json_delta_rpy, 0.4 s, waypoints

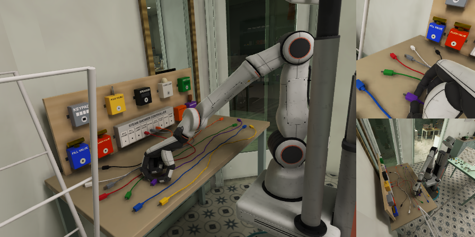R 434 339 -3, -13 40 -91, 95 30 0, 0, tips 25 50 154, 26 83 156, 9 62 93, -14 58 83, -30 58 75. Base. Camera -161 821 485, 65 -70 -30, -75 -65 -10

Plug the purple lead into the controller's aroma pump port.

{"arm": {"position": {"x": -1.1, "y": 21.9, "z": 19.5}, "thumb": {"thumb_x": 0.8, "thumb_y": 6.1, "thumb_z": -2.0}, "index": {"index_x": 0.8, "index_y": -6.0, "index_z": -2.4}, "middle": {"middle_x": 0.0, "middle_y": 2.6, "middle_z": -4.2}, "ring": {"ring_x": -0.3, "ring_y": 2.4, "ring_z": -3.6}, "little": {"little_x": 0.3, "little_y": 0.6, "little_z": -2.0}}}
